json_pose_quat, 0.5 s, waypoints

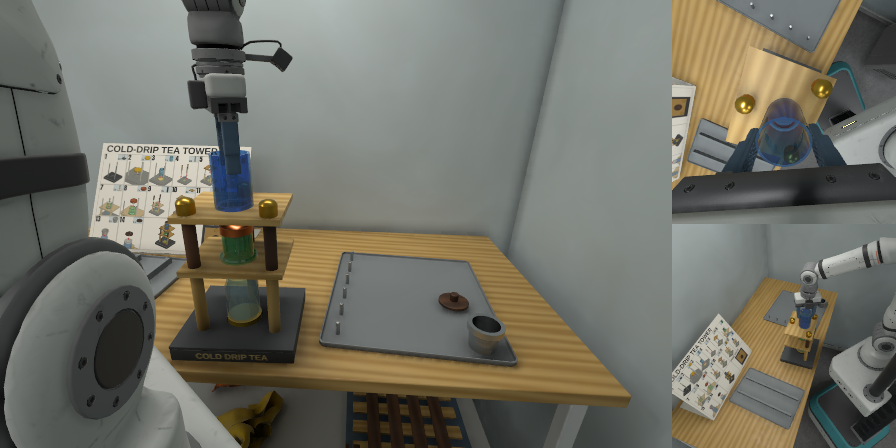R 343 242 310, 0 0 -100, -40 -91 0, 59. Base. Camera 67 -223 414, 69 62 -37, 67 -74 2
{"arm": {"position": [0.343, 0.242, 0.310], "rotation": [0.000, -0.978, 0.207, -0.002], "gripper": 0.059}, "base": [0.000, 0.000, 0.000]}

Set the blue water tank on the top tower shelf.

{"arm": {"position": [0.343, 0.243, 0.308], "gripper": 0.072}}
